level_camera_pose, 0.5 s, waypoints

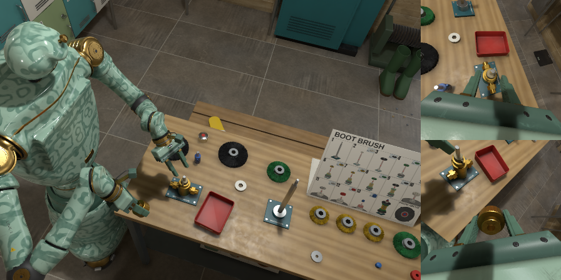R -167 1040 450, 56 83 -4, 56 -41 -72, 52. L -46 1068 620, 47 77 -43, -69 1 -73, 42. Base. Camera 1994, 5 82 58, 100 -6 0
R458760362556583496556459428052 L488767405547577457431501427042 B500500500

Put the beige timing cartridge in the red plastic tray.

R456760361557582496555458428042 L492774400546577455431500428042
